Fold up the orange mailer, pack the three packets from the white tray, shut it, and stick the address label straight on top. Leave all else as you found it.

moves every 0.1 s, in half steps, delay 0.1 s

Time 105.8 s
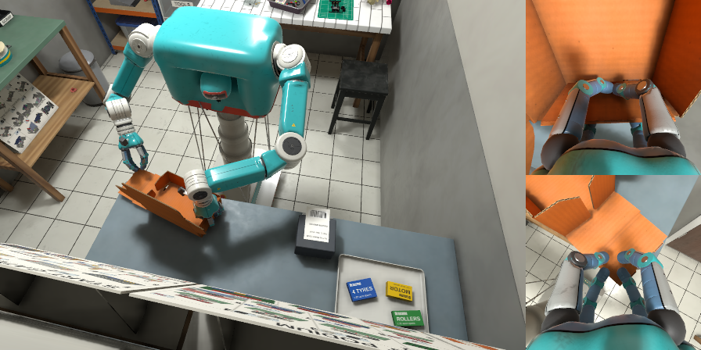C557 R379727408525570433417552523020t500483623i516500623m500517623r483500623e338721506 L451733360501600502470498596009t500507618i508500620m500484621r484500621e517680389

R477514511488492497500
R493504503
hold
hold
hold
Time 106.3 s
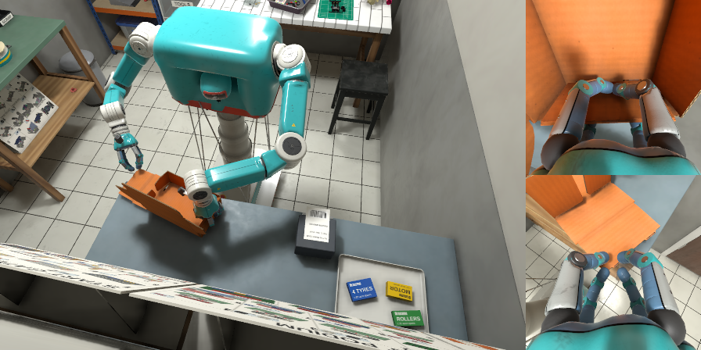C557 R375730410529564429417554515020t500483623i516500623m500517623r483500623e338720512 L451733360501600502470498596009t500507618i508500620m500484621r484500621e517680389

hold
hold
R500498498
hold
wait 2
R491514504494504499500 L502514502498500500500
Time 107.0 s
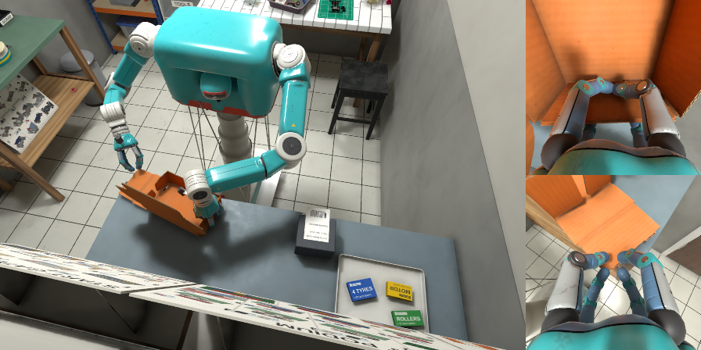C557 R375730409529564429417555515020t500483623i516500623m500517623r483500623e338720512 L451733360501600502470499596009t500507618i508500620m500484621r484500621e517680389

R479532510490508498500 L500514502497500497500
R474546515489508496500 L500514502497500497500
R479550512489508496500 L500514502497500497500
R491550504492506498500 L500514502497500495500
R505546497496504499500 L502514502497500497500
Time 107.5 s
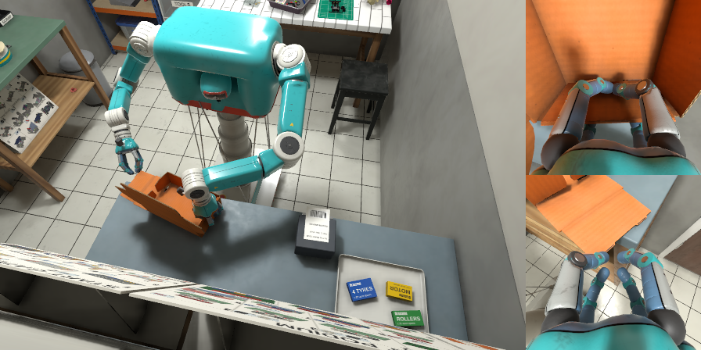C557 R370742412526557422420558515020t500483623i516500623m500517623r483500623e344723524 L451733360505600500471502596009t500507618i508500620m500484621r484500621e515680389

R516534491
R525520487
R530510486
R525502487
R514498493
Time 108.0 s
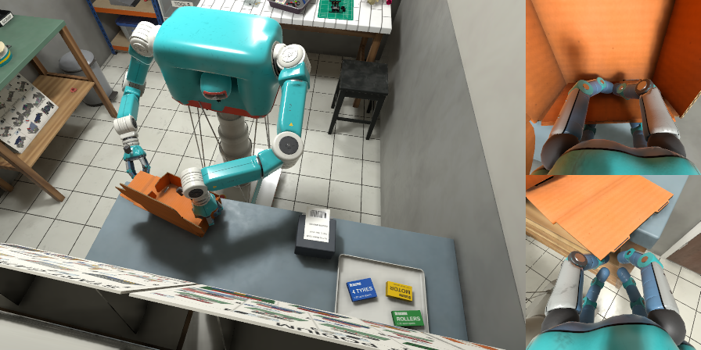C557 R376748409526556421421559516020t500483623i516500623m500517623r483500623e351728522 L451733360506600499470503595009t500507618i508500620m500484621r484500621e515680389

hold
hold
hold
R500492500496500499500t500491500i509500500m500509500r491500500
R500484500492500498500t500483500i517500500m500517500r483500500e492494507
R500466500t500476500i525500500m500525500r476500500
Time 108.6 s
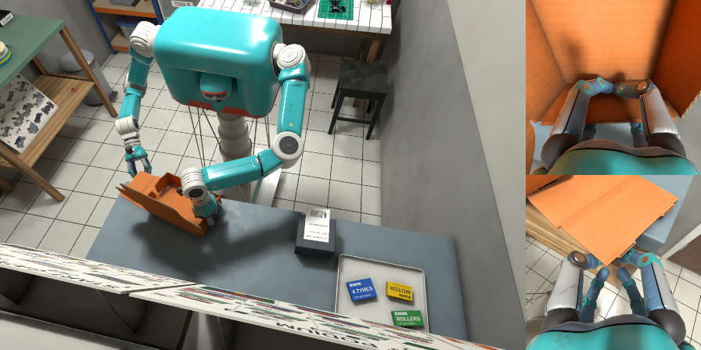C557 R377747408526554420421559515027t500479623i520500623m500520623r480500623e351727522 L451733360506600499470503595009t500507618i508500620m500484621r484500621e515680389

R500452500t500473500i526500500m500526500r474500500
R504442499t500477499
R507438495498496500500t500482498
R507442485497482497500t500488498
R507444475495466497500t500493499
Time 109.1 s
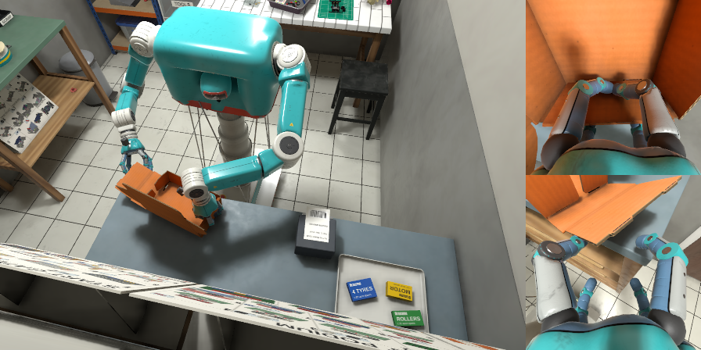C557 R378732407531552421421560508089t500446622i548500623m500548623r452500623e345725517 L451733360505600499471502596009t500506618i508500620m500484621r484500621e515680389

R509446467497460497500t500497500
R516446465498460498500t500500501
R523452460500460500500t500501501
R530456457500458500500t500502501
R534462456502460500500t500503501
